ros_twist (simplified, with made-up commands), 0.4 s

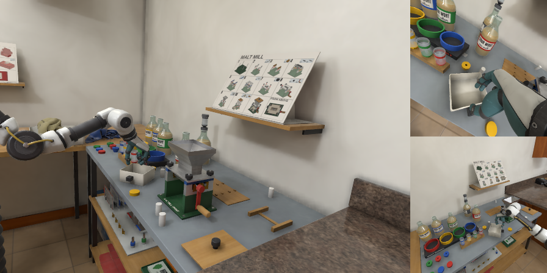R 575 -350 99, -5 23 -97, 98 -17 -9, 41, tips 15 19 124, 24 75 125, 6 75 125, -10 40 66, -21 39 60. Base. Camera -49 -1251 471, 75 62 -22, 65 -76 8

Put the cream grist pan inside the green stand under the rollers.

twist: {linear: {x: -0.047, y: -0.021, z: -0.010}, angular: {x: 0.17, y: -0.19, z: -1.03}}
gripper: {position: 0.036}
thumb: {thumb_x: 0.001, thumb_y: 0.007, thumb_z: -0.001}
index: {index_x: -0.001, index_y: -0.006, index_z: 0.000}
middle: {middle_x: 0.000, middle_y: -0.007, middle_z: 0.000}
ring: {ring_x: -0.001, ring_y: 0.000, ring_z: -0.003}
little: {little_x: 0.000, little_y: 0.000, little_z: 0.000}
cmd_vel: {linear: {x: 0.000, y: 0.000}, angular: {z: 0.000}}
